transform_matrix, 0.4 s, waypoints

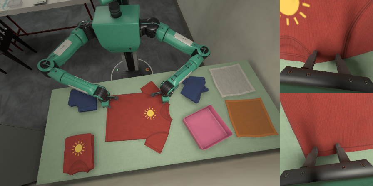R 573 -88 14, -1 -1 -100, 100 8 -1, 51. L 536 338 15, 0 -1 -100, -100 -8 0, 52. Base. Camera 892 224 947, -40 -7 -91, -3 100 -6
right matrix: -0.082 0.997 -0.006 0.573 0.997 0.082 -0.006 -0.088 -0.005 -0.007 -1.000 0.014; gripper: 0.051
left matrix: 0.083 -0.997 0.002 0.536 -0.996 -0.083 -0.014 0.338 0.014 0.000 -1.000 0.015; gripper: 0.052
base: 0.000 0.000 0.000

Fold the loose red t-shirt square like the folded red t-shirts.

right matrix: -0.092 0.996 0.001 0.572 0.996 0.092 -0.006 -0.088 -0.006 0.001 -1.000 0.011
left matrix: 0.083 -0.997 0.003 0.536 -0.997 -0.083 0.001 0.338 0.000 -0.003 -1.000 0.011
